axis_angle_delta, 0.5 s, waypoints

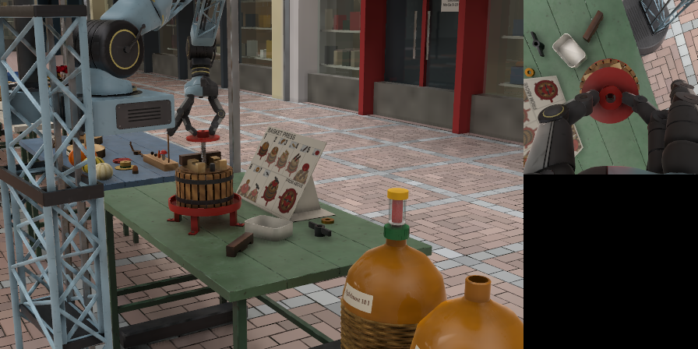R 563 409 324, -17 -30 -94, -87 48 0, 34, tips 0 -30 175, 30 107 171, 0 27 177, -30 106 172. Camera -624 -1579 707, 57 79 -23, 81 -58 -1

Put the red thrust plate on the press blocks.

position: 0.0 0.0 -4.0; gripper: 1.9; thumb: 0.0 2.4 -0.9; index: 0.0 0.0 0.0; middle: 0.0 -3.6 -1.6; ring: 0.0 0.3 -0.3
